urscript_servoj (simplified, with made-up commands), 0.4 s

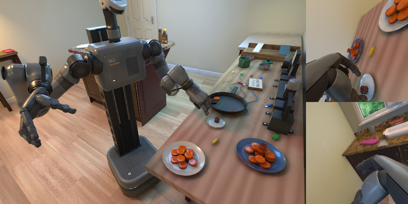R joints -11 53 48 131 -126 76 -85, 488 -390 292, 78 43 -46, 44 -89 -9, 96, tips 17 -13 122, 29 106 123, 6 107 125, -18 107 121. L joints 16 18 -26 125 -17 -101 14, 526 209 88, 11 45 -89, -99 7 -9, 28, tips 16 -16 123, 26 -77 125, 6 -44 75, -13 -40 66. Torso joints 619. Camera 953 -345 576, -71 44 -54, 56 82 -7
right: servoj([-0.1900, 0.9324, 0.8344, 2.2881, -2.1934, 1.3286, -1.4866])
right: rq_move(0)
right: set_thumb([0.017, -0.013, 0.122])
right: set_index([0.029, 0.106, 0.123])
right: set_middle([0.006, 0.107, 0.125])
right: set_ring([-0.018, 0.107, 0.121])
left: servoj([0.2716, 0.3110, -0.4620, 2.1761, -0.3048, -1.7669, 0.2396])
left: rq_move(181)
left: set_thumb([0.016, -0.016, 0.123])
left: set_index([0.026, -0.077, 0.125])
left: set_middle([0.006, -0.044, 0.075])
left: set_ring([-0.013, -0.040, 0.066])
set_torso([0.619])

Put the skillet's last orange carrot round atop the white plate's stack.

left: servoj([0.2537, 0.2738, -0.3587, 2.1624, -0.3777, -1.8791, 0.3568])
left: set_index([0.027, -0.077, 0.125])
